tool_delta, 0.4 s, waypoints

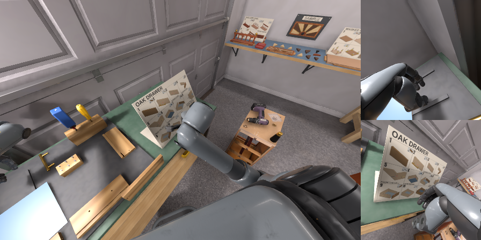R 30 443 335, 4 100 2, -14 -1 99, 36, tips 17 20 123, 26 73 125, 6 73 124, -15 73 121. L -736 528 172, 1 100 0, 53 -1 85, 23, tips 16 -27 123, 25 -67 125, 6 -67 124, -14 -67 121. Base. Camera 633, 0 75 66, 100 0 0

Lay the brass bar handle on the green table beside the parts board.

R501499500500500500501t500500500i500499500r500500500 L499498500500500500501t500500500i500500500r500500500 B500500444
